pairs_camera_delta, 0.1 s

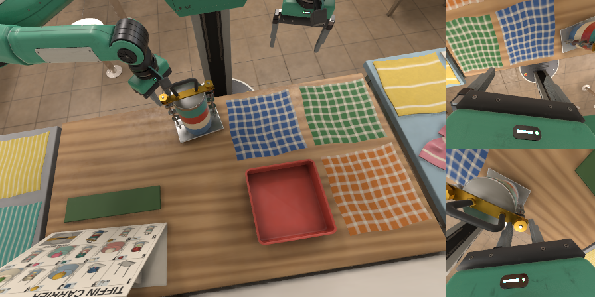R -192 -164 647, 7 35 93, -57 78 -25, 35. L 198 -288 561, 6 35 93, -97 -18 13, 110. Base. Camera 763, -6 -36 -93

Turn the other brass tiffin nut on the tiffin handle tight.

R: position x=-1 y=+0 z=+1 rotation rx=-0.8 ry=-4.5 rz=-11.7 | L: position x=+0 y=+0 z=+0 | base forward=+0 left=+0 turn_left=+0.0
